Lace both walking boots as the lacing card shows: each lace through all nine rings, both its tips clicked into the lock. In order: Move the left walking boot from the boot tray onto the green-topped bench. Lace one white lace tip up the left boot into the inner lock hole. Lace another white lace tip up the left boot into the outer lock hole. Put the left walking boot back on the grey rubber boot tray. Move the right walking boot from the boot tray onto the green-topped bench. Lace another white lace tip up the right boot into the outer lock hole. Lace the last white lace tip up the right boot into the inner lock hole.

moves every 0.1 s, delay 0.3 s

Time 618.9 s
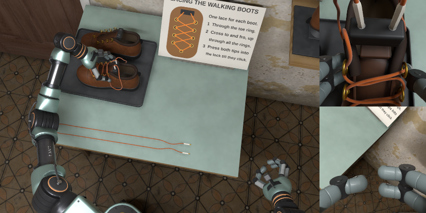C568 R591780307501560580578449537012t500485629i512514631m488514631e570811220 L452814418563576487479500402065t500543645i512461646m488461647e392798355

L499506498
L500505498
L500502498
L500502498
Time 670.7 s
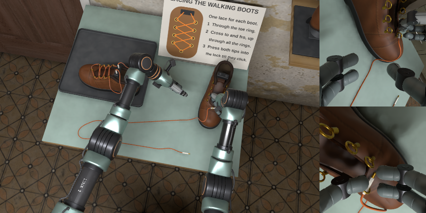C568 R563825377492597524556524420008t500487629i512512631m488512630e549794290 L525810390566573482543444429036t500527646i512474647m488474646e454779328

R500500499
Rt500499501
Rt500505501i500495500m500495500
hold
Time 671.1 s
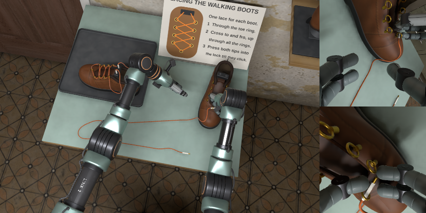C568 R563827378492597523557524421008t500487629i512512631m488512630e549794290 L525810390566573482543444429036t500527646i512474647m488474646e454779328

Ri500495500m500495500
Rt500504500i500500499m500495500
Rt500499500i500499499m500500499
Rt500500498i500497498m500499498
Rt500502498i500495498m500497498
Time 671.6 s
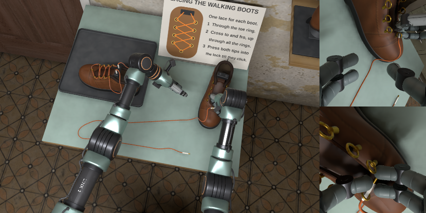C568 R563827378492597523557524421000t500492629i512509631m488507631e549794290 L525810390566573482543444429036t500527646i512474647m488474646e454779328

Ri500496498m500498499
Rt500501500i500497499
Rt500502499
Ri500497499m500497499
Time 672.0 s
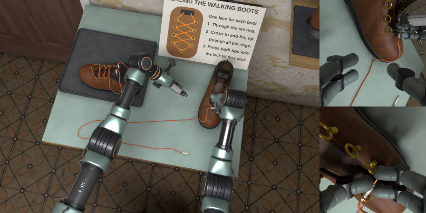C568 R563827378492597523557524421000t500492628i512509630m488507630e549794290 L525810390566573482543444429036t500527646i512474647m488474646e454779328

hold
hold
R500498499500502497500 L503500495499500498500
R500498498501505495500 L508501493498499496500
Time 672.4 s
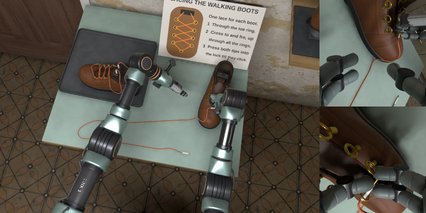C568 R563827378492597523557524421000t500492629i512508630m488507630e549794290 L525810390566573482543444429036t500527646i512474647m488474646e454779328

R501497497501508491500t500503498i500497498 L513503490497498493500
R502495497502510489500 L517503488496498490500
R501495496502511488500i500497499m500497499 L519504486496498489500
R501495496502511488500 L519503487496498490500
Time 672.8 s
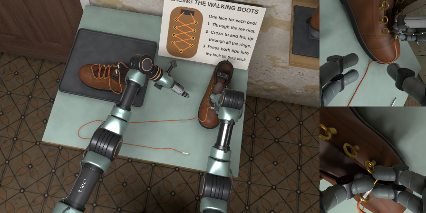C568 R564827377500597524553520418000t500492629i512507630m488507630e547797290 L528811388570569481541440432036t500527646i512474647m488474646e454784328

R501496496502511487500t500502499i500499500m500498499 L516502489496498492500
R502496496502511487500t500501500 L512501492497498494500
R502496495501511487500m500499500 L506501495499499496500
R502495494501511488500
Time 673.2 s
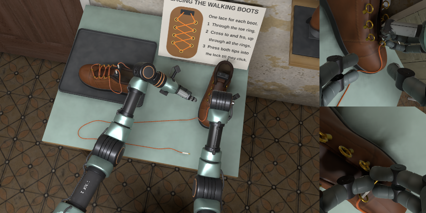C568 R565825376521595525542514411000t500493628i512505630m488506630e539801290 L536812384579558479534430437036t500527646i512474647m488474646e456794325

R503495494502510489500m500498499
R504496495502508491500
R503498496501505494500
hold
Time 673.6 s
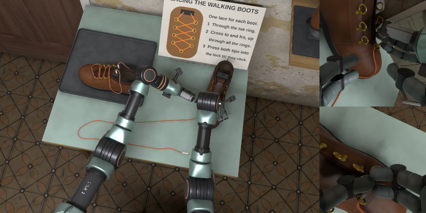C568 R566823374540589521530509405000t500493629i512505630m488507630e533802289 L537813383581555479532428438036t500527646i512474647m488474646e456796324

R500499498500501499500
hold
hold
hold
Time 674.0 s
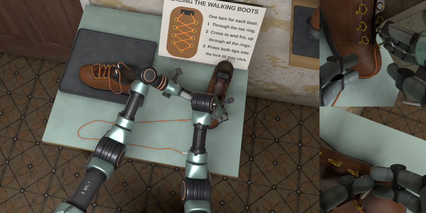C568 R567823374546587520526508404000t500493629i512505630m488507630e531803289 L537813383581555479532428438036t500527646i512474647m488474646e456796324

hold
hold
L500499497
hold
L500499497
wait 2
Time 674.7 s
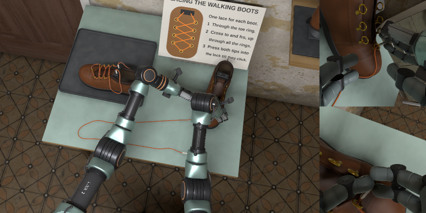C568 R567823374546587519526508404000t500493629i512505630m488507630e531803289 L537813382581555479532428438036t500527646i512474647m488474646e456797324

R501497498500503498500
R502495498499506496500
R503493499498509494500
R503492500498510494500
R503493499499508495500
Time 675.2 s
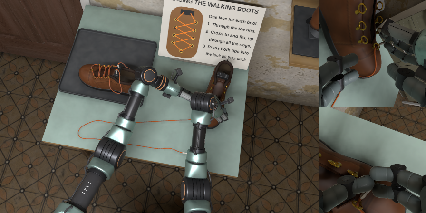C568 R567822373548586518523507403000t500493629i512505630m488507630e531803289 L537813382581555479532428438036t500527646i512474647m488474646e456797324

R503494499499506497500
hold
hold
hold
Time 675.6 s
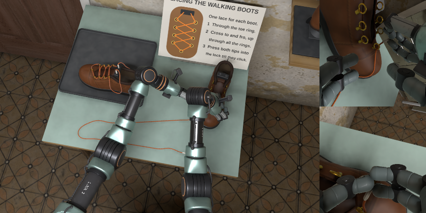C568 R569820373556582508511502401000t500493629i512505630m488507630e531794292 L537813382581555479532428438036t500527646i512474647m488474646e456797324

hold
hold
hold
R501498498 L500498498502501500500
